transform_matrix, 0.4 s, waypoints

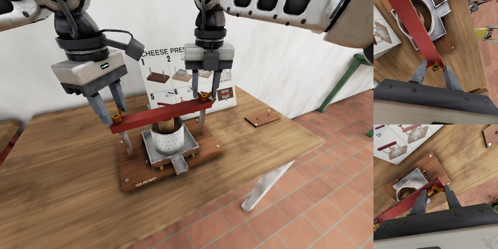R 484 -6 202, -1 0 -100, 16 -99 0, 42. L 365 202 203, 0 0 -100, -98 19 0, 42. Base. Head 6 41. Camera 123 9 392, 75 8 -66, 10 -99 0
right matrix: 0.987 0.163 -0.008 0.484 0.163 -0.987 0.001 -0.006 -0.008 -0.003 -1.000 0.202; gripper: 0.042
left matrix: -0.189 -0.982 0.002 0.365 -0.982 0.189 -0.003 0.202 0.002 -0.003 -1.000 0.203; gripper: 0.042
base: 0.000 0.000 0.000
head: 0.101 0.716

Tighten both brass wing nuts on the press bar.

right matrix: 0.675 -0.738 -0.004 0.486 -0.738 -0.675 -0.002 -0.006 -0.001 0.004 -1.000 0.202; gripper: 0.032
left matrix: -0.923 -0.385 0.011 0.366 -0.385 0.923 -0.004 0.202 -0.008 -0.008 -1.000 0.202; gripper: 0.032
